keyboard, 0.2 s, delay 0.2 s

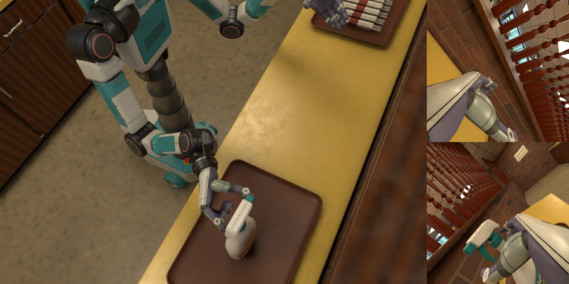R -25 708 180, 83 8 -55, -55 0 -83, 53, tips 15 -2 122, 15 96 121, 6 36 87, -8 32 79, -18 32 71. L 242 633 721, -17 -14 -98, -91 -35 21, 93, tips 15 10 122, 21 -103 119, 4 -105 123, -13 -106 119, -28 -102 98. Camera 926, -10 88 46, 99 12 0

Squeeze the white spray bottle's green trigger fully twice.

R> d1 r1 x5 thumb 0 -6 -1 index 0 5 -1 middle 0 1 2 ring 0 1 1
